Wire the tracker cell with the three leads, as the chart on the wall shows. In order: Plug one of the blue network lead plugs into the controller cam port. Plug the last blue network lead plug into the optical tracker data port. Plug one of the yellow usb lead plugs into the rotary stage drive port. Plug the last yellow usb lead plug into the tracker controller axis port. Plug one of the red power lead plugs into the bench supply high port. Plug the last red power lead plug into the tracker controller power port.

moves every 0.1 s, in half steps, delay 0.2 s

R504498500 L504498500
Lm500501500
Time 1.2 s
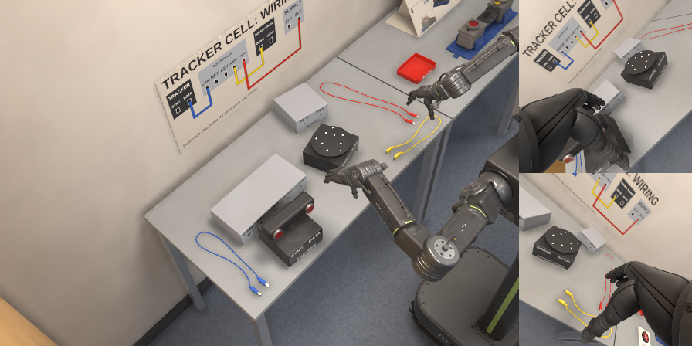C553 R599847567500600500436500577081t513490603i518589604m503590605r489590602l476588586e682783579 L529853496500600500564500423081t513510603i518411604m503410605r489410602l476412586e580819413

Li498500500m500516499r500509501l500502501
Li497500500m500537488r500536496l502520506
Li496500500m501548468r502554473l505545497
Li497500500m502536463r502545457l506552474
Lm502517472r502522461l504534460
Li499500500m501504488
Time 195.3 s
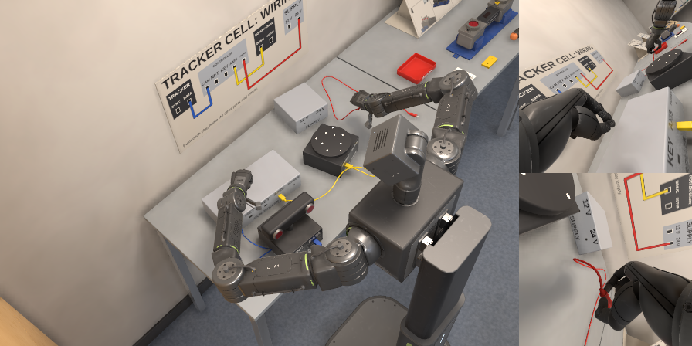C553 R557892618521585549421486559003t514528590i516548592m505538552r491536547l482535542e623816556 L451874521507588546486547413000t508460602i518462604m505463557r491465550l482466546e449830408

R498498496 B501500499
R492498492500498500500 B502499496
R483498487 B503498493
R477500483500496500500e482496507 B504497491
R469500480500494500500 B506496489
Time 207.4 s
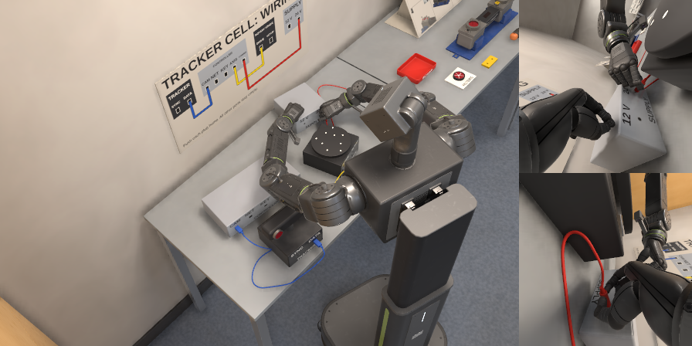C553 R520909621454581537422483440002t516528590i516548592m505538552r491536547l482535543e599847569 L494895614497580560438546437000t508460602i518461604m505463557r491465550l482466546e477852503

R491498512
R493496512
R493498510
hold
hold
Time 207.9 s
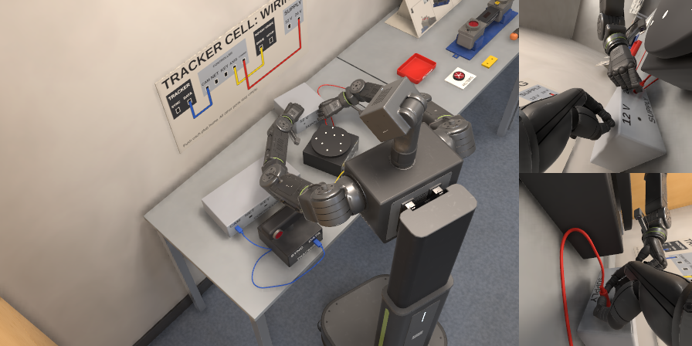C553 R519909622454581536422483440002t517529590i516548591m505538552r491536547l482535543e596847568 L494895614497580560438546437000t508460602i518461604m505463557r491465550l482466546e477852503

hold
hold
R500498502
R504498498
R506498492t498519488
R507498488
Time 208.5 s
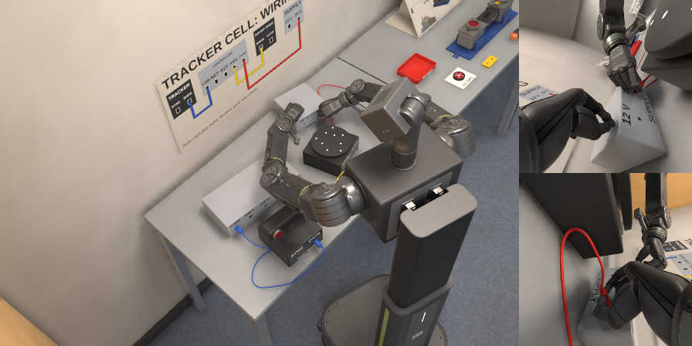C553 R519909622454581537422483440002t517529590i516548592m505538552r491536547l482535543e597847568 L494895614498580560438546437000t508460602i518461604m505463557r491465550l482466546e478852503

R507498488t498517489i503484489
Rt499515490i503486491l500500499
Rt500516489i503484489
Rt502518488i504483488
Rt503519487
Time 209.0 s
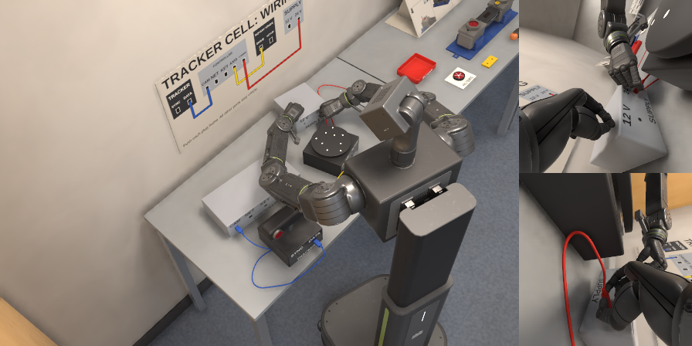C553 R520909621454581537422483440002t512528591i515548592m505538552r491536547l482535542e600847569 L494895615498580560438546437000t508460602i518462604m505463557r491465550l482466546e477852503

hold
R500498498500500500500
hold
hold
hold
R500498498
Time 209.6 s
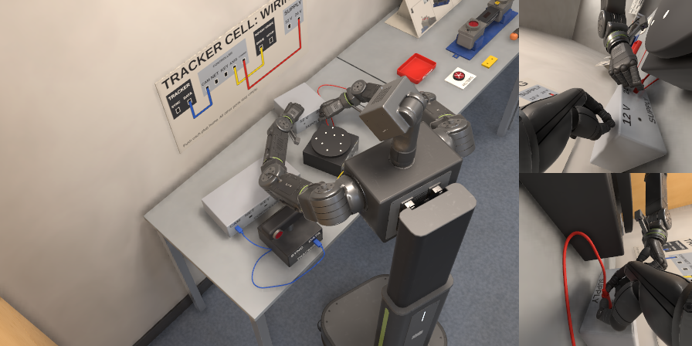C553 R520909621454581537422483440002t512528591i515547592m505538552r491536547l482535542e600847569 L494895615498580560438546437000t508460602i518461604m505463557r491465550l482466546e477852503

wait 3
Rt503519488
Rt502510495i502491495
Rt500499500i500499500 Lt501501500
Ri500501500
Rt499498500i499502500
Rt500498499i500502499
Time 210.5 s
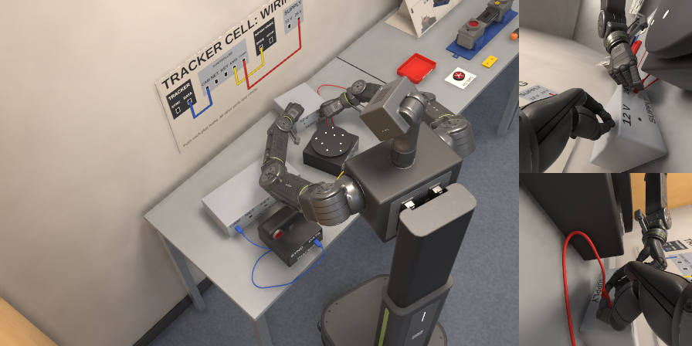C553 R520909621454581537422483440003t513528591i516548593m505538552r491536547l482535542e600847569 L494895615498580560438546437000t508460602i518461604m505463557r491465550l482466546e477852503

Rt500497499i500503499
Rt501494499i499508499m500499504r500500502l500500502
Rt501496500m500499505r500498505l500499503
Rt502499501i499505500r500499503l501498505
Rm500500505r500498505l500499503
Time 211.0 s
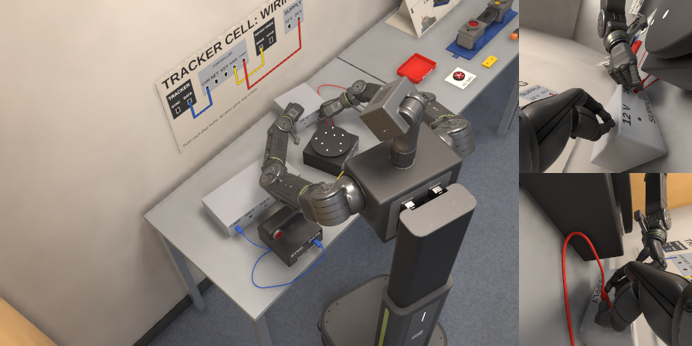C553 R520909621454581537422483440009t512523590i515552592m505538553r491536547l482535542e600847569 L494895614498580560438546437000t508460602i518461604m505463557r491465550l482466546e477852503

Rm500500505r500499504l501498503 L500498498t502501501
Rr500499504l501499502 L500480498
R500486498m500500503r500500502l501499502 L504450500496504502500
R502464494 L510418497494506504500
R503432490l500500501 L515396487494508506500
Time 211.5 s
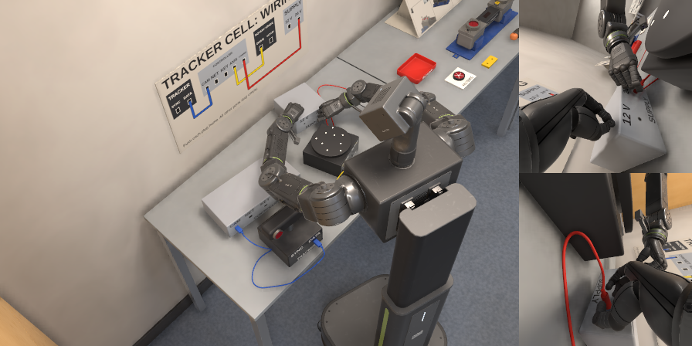C553 R520909621454581537422483440012t514522591i514557592m505537561r492534555l482532548e601847569 L494894615497580560438545436000t508460602i518461604m505463557r491465550l482466546e475851503

R503404490 L523386473494506504500e432400497
R509386486502498502500 L522398467498500500500e437406491
R517378477504498502500l500501501 L518422469504494496500e451428488
R525388473 L515450477506494494500e471460487
R525406473498500500500 L511472485506496494500e488484495
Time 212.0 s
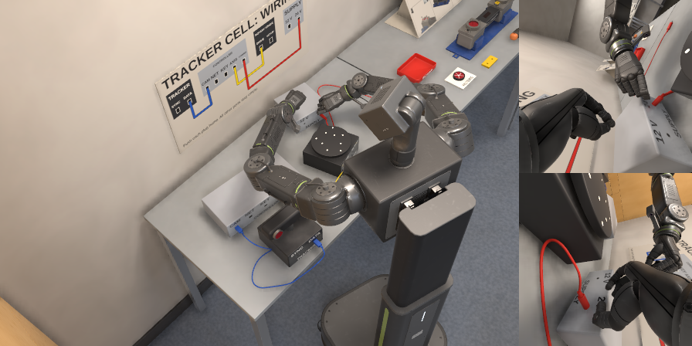C553 R520896620454581537422483440012t514522591i514557592m505537562r492534555l482532549e609841572 L496877613497582558434542437000t508460602i518461604m505463557r491465550l482466546e465836503

R521436479
R511464487
hold
hold
hold
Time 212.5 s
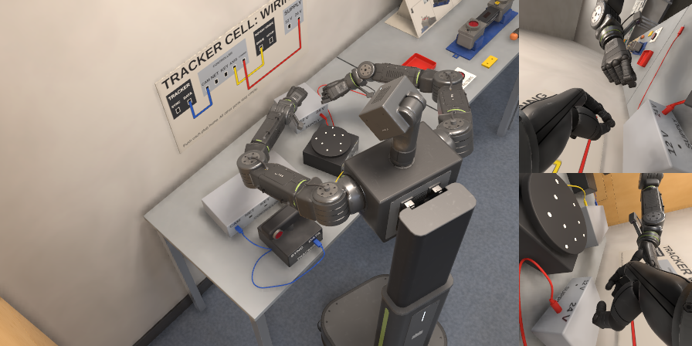C553 R524879616454581538422483440012t514522591i514557592m505537562r492534555l482533550e621831575 L498870611497580560438546437000t508460602i518461604m505463557r491465550l482466546e461831501

hold
hold
L504498494
hold
hold
L504498494
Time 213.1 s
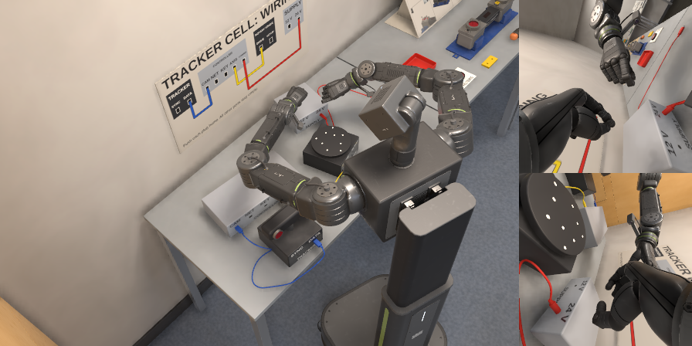C553 R524879616454581537422483440012t514522591i514557592m505537562r492534555l482533550e621831575 L498871611498580560438546437000t508460602i518461604m505463557r491465550l482466546e461831501

hold
hold
hold
R502498498i500499500
R508494502498506498500t500502499i500498499
R516490507496514494500t501505498i501495498m500500498r500500499l500500499
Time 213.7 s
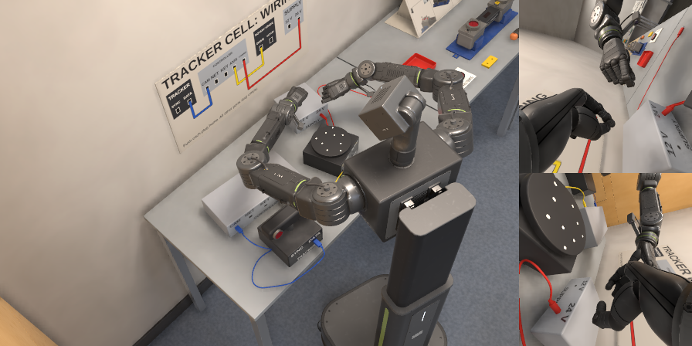C553 R524879616454581537422483440012t514522591i514557592m505537562r492534555l482533550e621831575 L498870610498580560438546437000t508460602i518461604m505463557r491465550l482466546e461832501

R527484515494526490500t500501499i500499499m500500499r500500501l501500500
R537480522491536486500t500503499i500497499m500500499r500500499l500500499e520452507
R545478528489542485500t500498501i500502501m500500501r500500501l500500501e522442507
R550478530489546485500e520438507
R552478531487546485500e516440505
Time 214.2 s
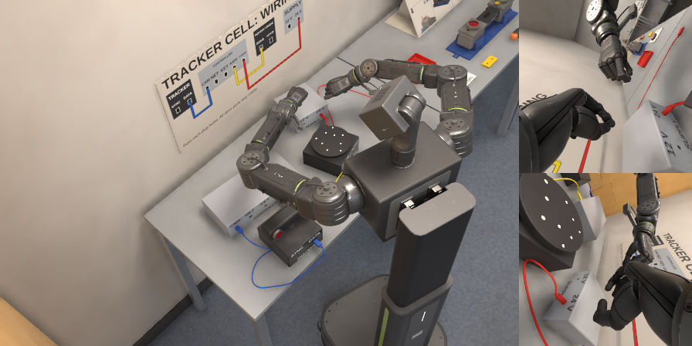C553 R530877620466585540412486455007t514525590i515554590m505537561r492534555l482533550e625824575 L498870610498580560438546437000t508460602i518461604m505463557r491465550l482466546e461832501

R552480531487546485500
R554480531487548487500 L502498496
R554482529489548489500l500500499
R554484529489550489500
R556486529490550491500
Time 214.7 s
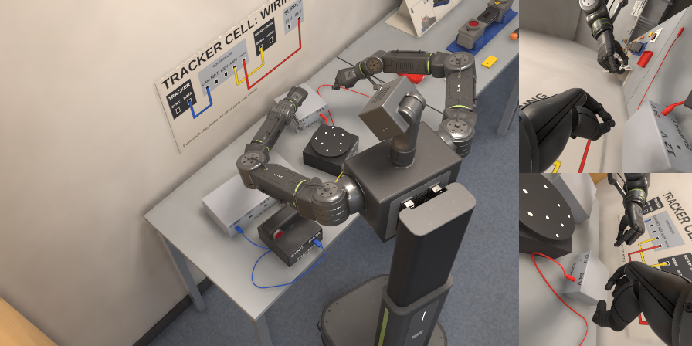C553 R541873627488591540401493487010t514523590i515556591m505537562r492534556l482533551e629813576 L498871611498580560438546437000t508460602i518461604m505463557r491465550l482466546e461832501

R556488529490550493500
R555490527490550493500
R555492525490550493500
R555492525490550495500e502474498
R557494525492550494500e504482498
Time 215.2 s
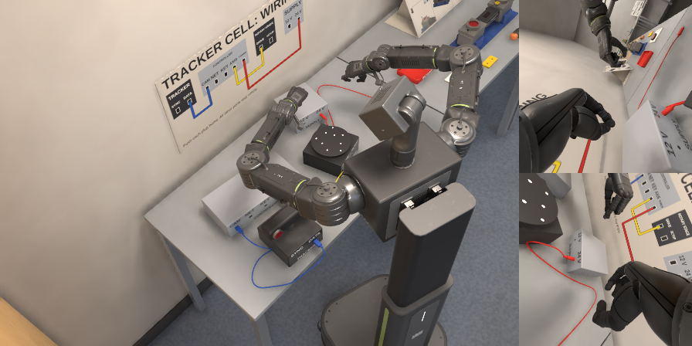C553 R553871633506594534402499521011t514523591i515556591m505537562r492534556l482533550e632807575 L498871611498580560438546437000t508460602i518461604m505463557r491465550l482466546e461832501

R557496523494550494500e504486498
R557500521494550494500e504492498 Lt503500501
R555500519494552496500
R555504517496552496500
R555506515498552496500
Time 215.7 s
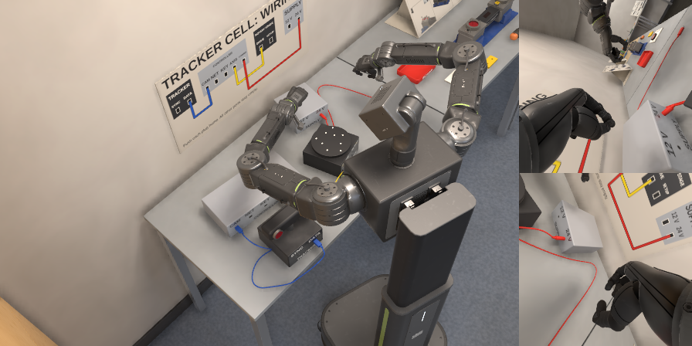C553 R563871637518595525413503550011t514523591i515556591m505537562r492534556l482533550e633804574 L498871611498580560438546437000t508460602i518461604m505463557r491465550l482466546e461832501

R555508513498550496500 Lt502501500
R555510511498550496500
R554512507500550496500
R554516505500550496500
R552518501502550494500
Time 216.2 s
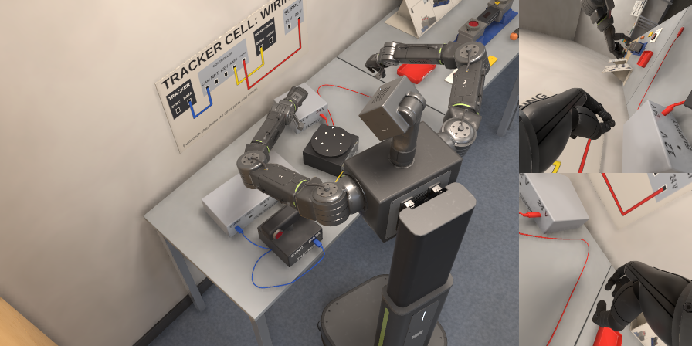C553 R576873641528595513439507579011t514523591i515556591m505537562r492534556l482533550e635804574 L498871611498580560438546437000t509460602i518461604m505463557r491465550l482466546e461832501

R550522499502552494500e488506505
R548524498504552492500e484502505
R548524494504550492500
R548526492504550492500
R545530488503550490500
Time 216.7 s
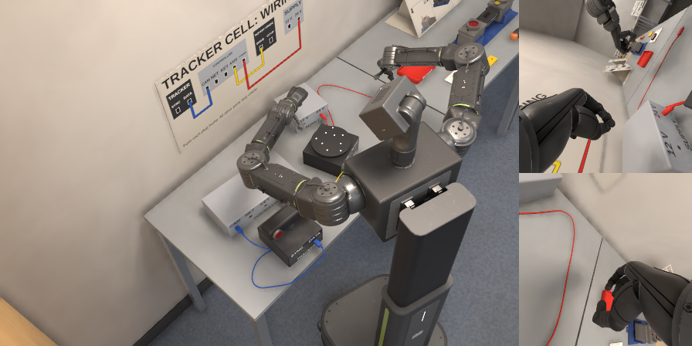C553 R586878641534594503470507595011t514523591i515556591m505537562r492534556l482533550e634805574 L498871611498580560438546437000t509460602i518461604m505463557r491465550l482466546e461832501

R543534484503550488500
R541538480503548488500
R541538478503548486500
R539540474503548486500
R535542472503548484500
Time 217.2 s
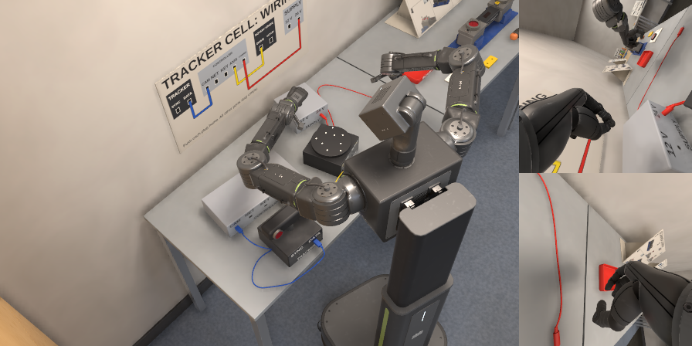C553 R595884638540592494501507600011t514523591i515556591m505537562r492534556l482533550e632808575 L498871611498580560438546437000t509460602i518461604m505463557r491465550l482466546e461832501

R534544468501548484500e455528512
R532548464501548482500e450528511
R530552462501548482500e438520511
R530564460499544482500e436530509
R530572462499538484500e436538507
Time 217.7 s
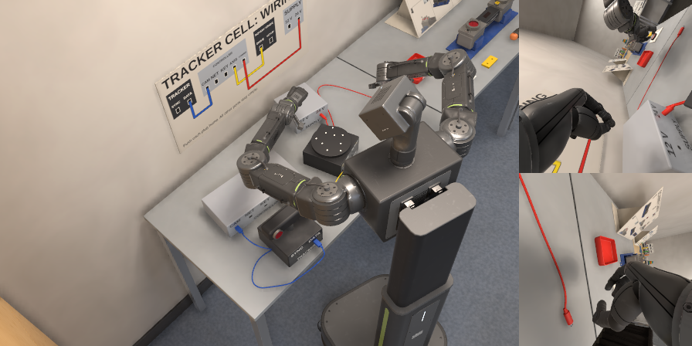C553 R603895632545587479537503593011t514523591i515556591m505537562r492534556l482533550e624814577 L498871611498580560438546437000t509460602i518461604m505463557r491465550l482466546e461832501

R526576469499526488500 Lt501501500
R521568477
R515548485
hold
hold
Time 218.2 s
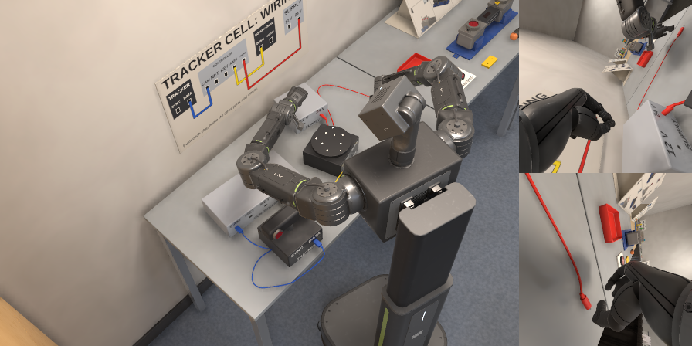C553 R608908626547583470553500585011t514523591i515556591m505537562r492534556l482533550e615821578 L498871611498580560438546437000t508460602i518461604m505463557r491465550l482466546e461832501

Lt502501501
hold
hold
R502512494
R506524492
R507536490
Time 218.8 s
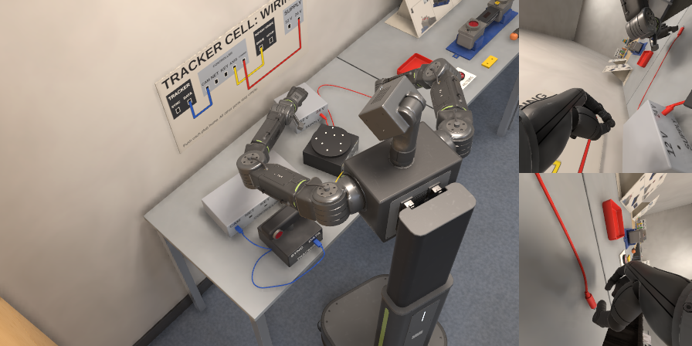C553 R608910626547583471553500585011t514523591i515556591m505537562r492534556l482533550e615822577 L498871611498580560438546437000t508460602i518461604m505463557r491465550l482466546e461832501

R509538490
R507536490
R508528492
hold
R502508496
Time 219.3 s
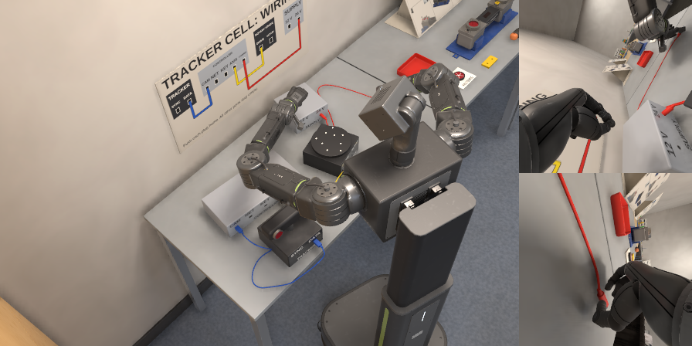C553 R610917625547583470553500585011t514523591i515556591m505537562r492534556l482533550e614826577 L498871611498580560438546437000t508460602i518461604m505463557r491465550l482466546e461832501

hold
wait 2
Rt501502501i500498501
R502502496t500505501i500496501
hold
Rt501503500i501495500
